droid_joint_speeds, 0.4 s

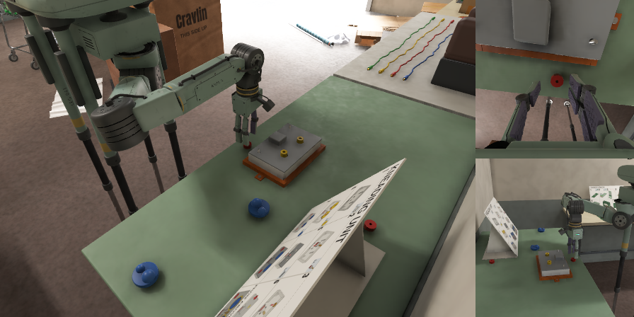R joints 44 100 -75 129 107 -95 -100, 559 133 54, 0 0 -100, 11 -99 0, 51. Torso joints 620. Base. Camera 1060 -445 622, -52 54 -66, 74 67 -3

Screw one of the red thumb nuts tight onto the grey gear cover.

[0.01, -0.01, -0.02, 0.01, -0.01, 0.01, -0.01, 0.57, 0.000, 0.000, 0.000, 0.000]
